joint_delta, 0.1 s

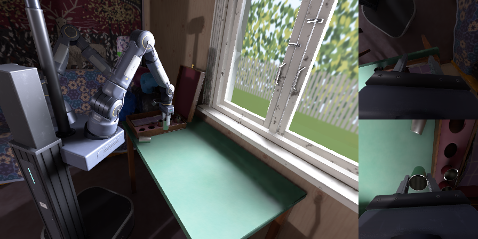R joints -3 32 -33 111 -2 33 13, 400 -355 126, 0 0 -100, 58 81 0, 45. L joints -25 43 9 112 -35 43 3, 374 11 152, 0 0 -100, 85 52 0, 55. Torso joints 548. Base. Camera -550 -783 669, 84 30 -45, 36 -93 6

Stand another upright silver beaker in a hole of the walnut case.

R468500495505498505528492 B500500500
